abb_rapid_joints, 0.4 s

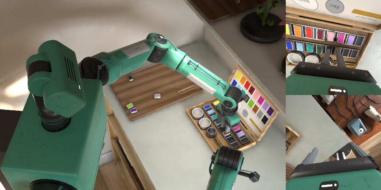R joints 63 9 -72 91 -117 103 -105, 545 53 234, -1 0 -100, 0 -100 0, 110. L joints 50 56 -73 78 72 -68 54, 588 457 45, 1 -2 -100, 53 -85 2, 22. Torso joints 841. Camera 401 -591 1509, -11 63 -77, 99 12 -4
T_ROB_R: MoveAbsJ [62.6,9.2,-71.7,91.4,-117.4,102.8,-105.3], vmax, fine, tool0;
T_ROB_R: g_MoveTo 110.0;
T_ROB_L: MoveAbsJ [49.5,55.7,-73.3,77.7,72.0,-67.6,54.1], vmax, fine, tool0;
T_ROB_L: g_MoveTo 21.8;
Set_torso [841.2];

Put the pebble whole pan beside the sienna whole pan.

T_ROB_R: MoveAbsJ [62.5,9.3,-71.8,91.9,-117.5,102.8,-105.0], vmax, fine, tool0;
T_ROB_L: MoveAbsJ [45.6,67.3,-74.3,89.3,72.8,-63.9,50.3], vmax, fine, tool0;
Set_torso [842.8];
